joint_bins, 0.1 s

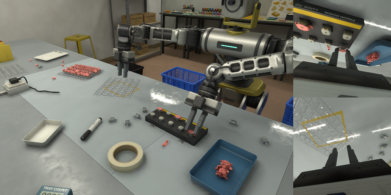R joints 95 73 -83 102 -91 93 -151, 447 -378 110, 18 0 -98, 0 100 0, 31. L joints 106 27 -114 104 64 -64 87, 536 84 54, 57 -1 -82, 0 100 -1, 22. Torso joints 242. Base. Camera 1046 352 486, -64 -60 -48, -68 73 -2

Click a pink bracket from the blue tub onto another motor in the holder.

128 128 128 128 128 128 128 71 128 128 128 130 126 126 131 0 128 128 128 128
